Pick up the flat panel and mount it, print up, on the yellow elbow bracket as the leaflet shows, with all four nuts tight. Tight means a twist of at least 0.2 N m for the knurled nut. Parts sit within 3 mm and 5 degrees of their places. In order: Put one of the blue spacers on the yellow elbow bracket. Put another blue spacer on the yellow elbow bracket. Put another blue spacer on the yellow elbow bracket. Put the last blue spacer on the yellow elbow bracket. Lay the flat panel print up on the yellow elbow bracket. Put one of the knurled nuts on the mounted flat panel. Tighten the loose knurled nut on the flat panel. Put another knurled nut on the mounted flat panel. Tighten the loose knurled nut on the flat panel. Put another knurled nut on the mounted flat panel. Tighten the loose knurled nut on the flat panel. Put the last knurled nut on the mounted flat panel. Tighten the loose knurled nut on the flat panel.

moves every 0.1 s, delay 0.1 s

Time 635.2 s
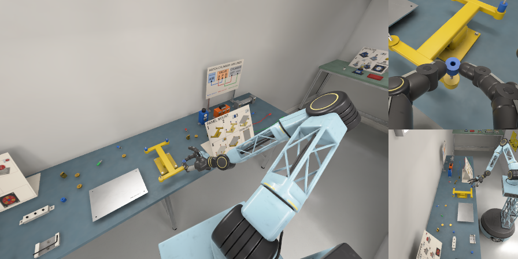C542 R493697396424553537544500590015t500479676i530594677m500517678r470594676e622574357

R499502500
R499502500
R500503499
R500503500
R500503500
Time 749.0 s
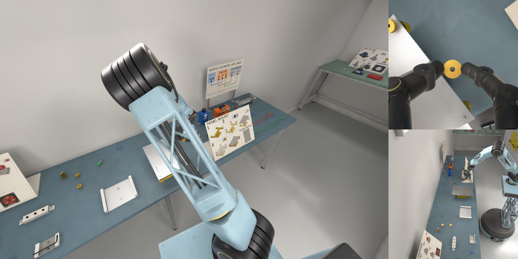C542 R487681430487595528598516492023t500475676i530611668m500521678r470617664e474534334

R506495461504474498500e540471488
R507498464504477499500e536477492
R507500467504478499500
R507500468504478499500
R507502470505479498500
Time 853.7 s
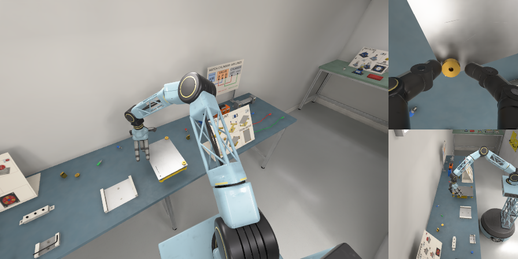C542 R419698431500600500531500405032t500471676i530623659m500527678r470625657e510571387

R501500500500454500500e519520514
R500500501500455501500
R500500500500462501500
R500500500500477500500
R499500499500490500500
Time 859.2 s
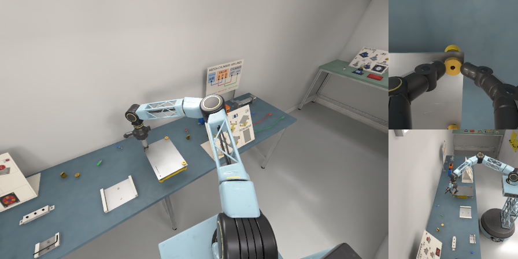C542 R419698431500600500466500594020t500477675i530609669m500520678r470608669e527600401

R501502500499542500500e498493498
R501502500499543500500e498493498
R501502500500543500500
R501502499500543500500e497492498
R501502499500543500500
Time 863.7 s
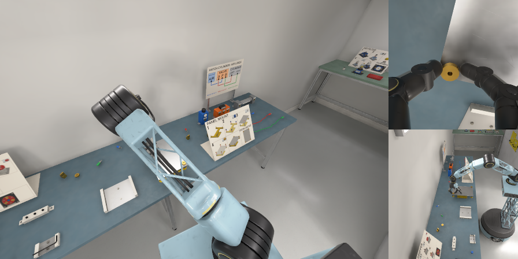C542 R420698431500600500582500443027t500471676i530609669m500521677r470608669e455560344

R499499498500447500500t500501499
R501499501500448501500
R501500501500449501500t500502499
R500500501499449500500
R499499500500449500500
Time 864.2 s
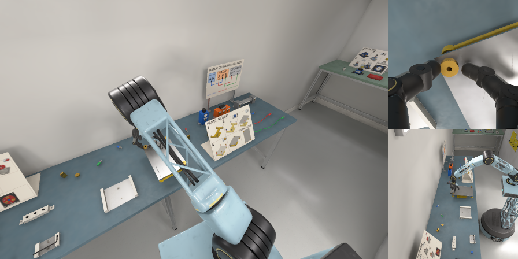C542 R420698431500600500595500532029t500470675i530609669m500522677r470608669e464557352

R500499500500450500500t500502500
R500499500500450501500i500501499m500501500r500501499
R500500500499451500500i500508494m500503501r500509494
R499500500499458500500t500500501i500512491m500504501r500512491
R499500500500468500500t500499501i500512491r500512491
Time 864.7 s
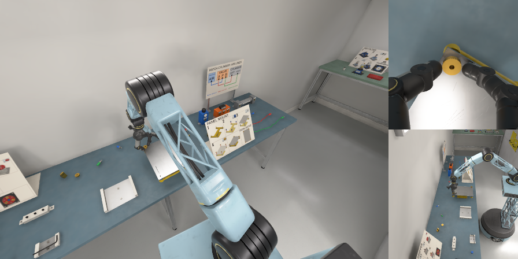C542 R419698431501600500533500594028t500472675i530613666m500524677r470613666e473556359

R500500500500482501500
hold
hold
hold
Rt500499500
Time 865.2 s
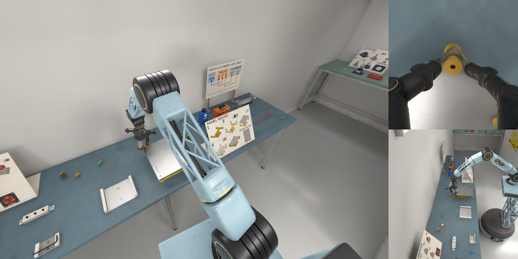C542 R419698431500600500511500599031t500471676i530622659m500526678r470622659e475556360

hold
Rt500503500i500503498m500498500r500503498
R500500500500501500500t500505500m500496500
hold
R500500500500502500500t500505500m500496500
R500500500500504500500t500505500m500496500
R500500500500506500500t500499500m500500501
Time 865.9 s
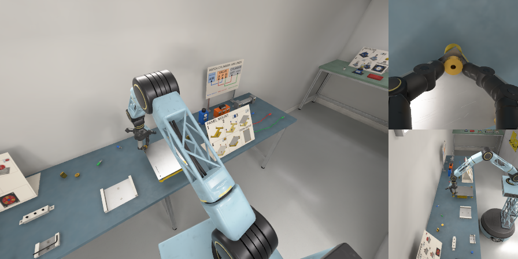C542 R419698431500600500515500599023t500476676i530624658m500522678r470625657e475556360

R501501500500511500500t500508497i500499501m500488496r500498502
R501501501500520500500t500516493i500496504m500475489r500495505
R500500501500532499500t500524490i500492507m500466483r500492507
R500500501501543499500i500491507m500469485r500492507
R500500501501550500500t500524490i500492506r500492506
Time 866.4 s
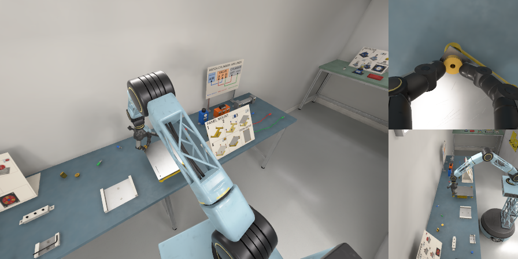C542 R420698430500600499556500583017t500477675i530617664m500518677r470618663e470556356

R500500502501553500500t500523490i500492506r500492506
R501500503501553500500i500492505r500493505
R501500503501552499500i500493504r500493505
R502500504501552499500
R503500505500552499500i500494503r500498501
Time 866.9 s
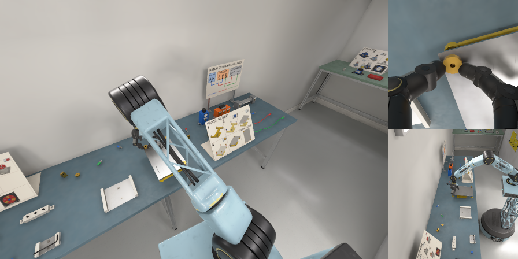C542 R419698430500600500599500514017t500477675i530606671m500518676r470608670e462557350

R504500505501552500500i500493504
R506500506501548500500
R508500509501542499500i500495502m500472485r500498501
R510500512501535498500m500475487r500496502
R514500513501527498500t500524490i500497501m500477488
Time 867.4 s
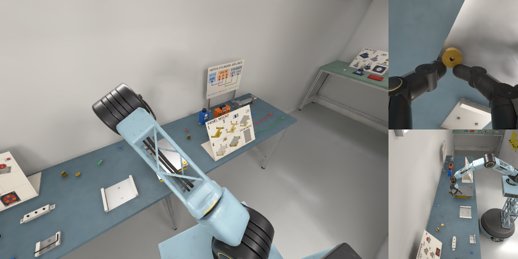C542 R417698428498600499576501435002t500480675i530597675m500505671r470605672e453561342

R517499514501519498500i500498501m500482492r500496502
Rt500523490i500498501m500488495r500496502
Rt500523491m500488495r500496502
Rt500523490m500487494r500496502
hold
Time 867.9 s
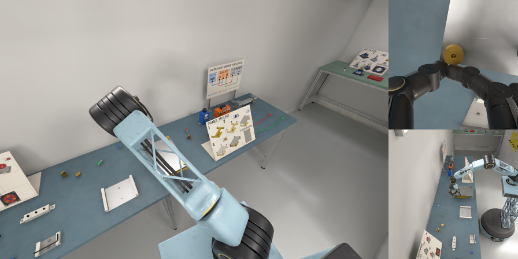C542 R416698428497600498567500426000t500482675i530595676m500499670r470599675e453562342

Rt500524489m500485492r500498501
Rr500498500
hold
Rt500525489r500498501
Rm500485492
hold
Rm500484492r500499500
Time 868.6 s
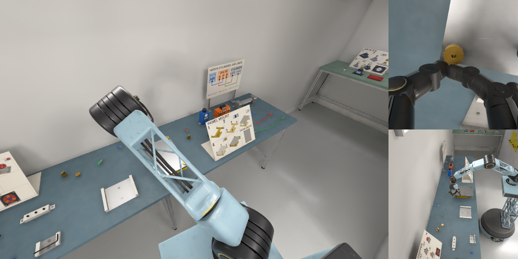C542 R416698428497600498567501426000t500483676i530595676m500499670r470595676e453561342

Rt500525488
hold
Rt500526488m500483491
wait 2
R516501510
R510501507
R505501503
R501501501
R500501500t500526488m500482490
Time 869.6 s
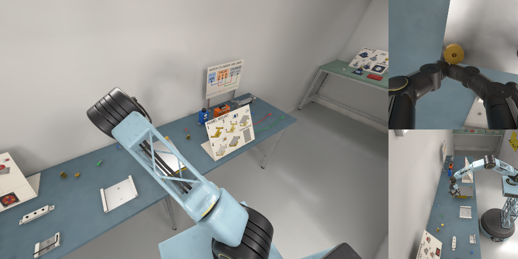C542 R414698427498600499566500425000t500484676i530595676m500500671r470594676e450562340

R501501500t500504500i500530481m500510507r500530481
R501500500t500505500m500508507
R500500500t500507499m500506506
Rt500508497i500507494m500498500r500507494
Rt500516493i500498502m500482491r500496503
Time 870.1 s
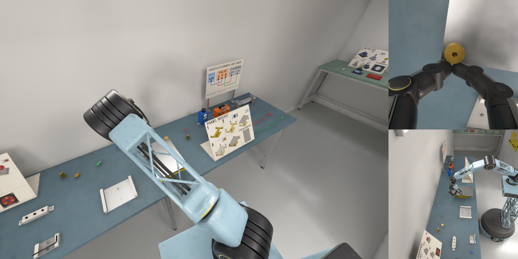C542 R413698427500600500564500424000t500488676i530624658m500508678r470623658e449563338

R501499500500499500500t500518491i500495504m500476487r500493505
R503494501500494500500t500509495i500497503m500487492r500496503
R505490503500488500500t500492499i500501499m500506499r500503498
R506491505500479500500t500484500i500505496m500520501r500506495
R508496506500472500500t500483501m500521502r500505496
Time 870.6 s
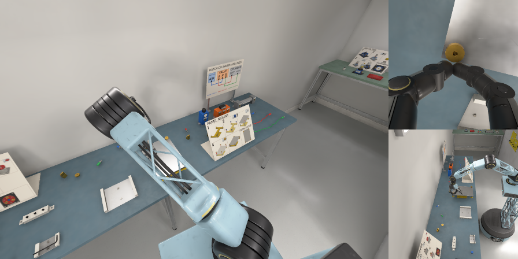C542 R414695428500600500576500436005t500484675i530622659m500513676r470622660e451561340

R508499507500468500500t500485501r500503497
R508498506500467500500
R507498505500468500500
R507499505500473500500
R504500503500483500500
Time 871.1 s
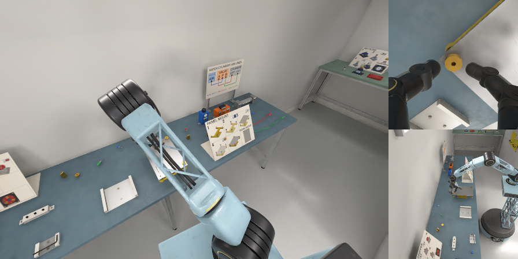C542 R418694431500600500598500482035t500469676i530624657m500528678r470624657e457558345

hold
hold
hold
R500501500500490500500t500502500m500499500
R500503499500479500500t500503499m500496499r500499501
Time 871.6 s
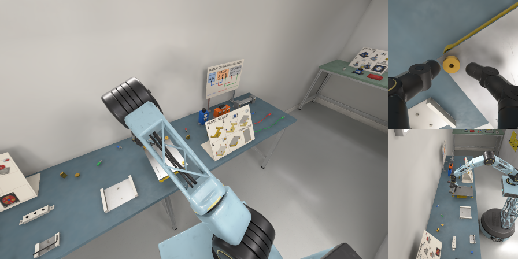C542 R419694431500600500600500497036t500469676i530624657m500528678r470625657e459557347

R500504499500474500500t500501500m500499500r500500501
R500504499500475500500t500501500
R499506498500481501500
R500507499500489501500
R500505500
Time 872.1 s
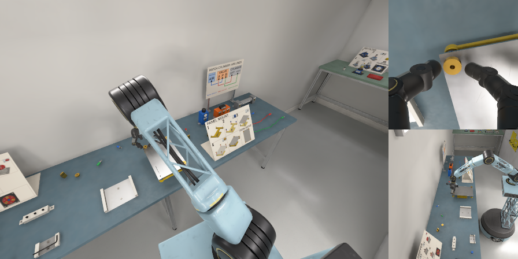C542 R419697431500600500594500533033t500471676i530624657m500527678r470624657e463557350

R500502500499499500500
hold
R500500500500500500500
Rt500501500m500499500
Rt500505500m500495500
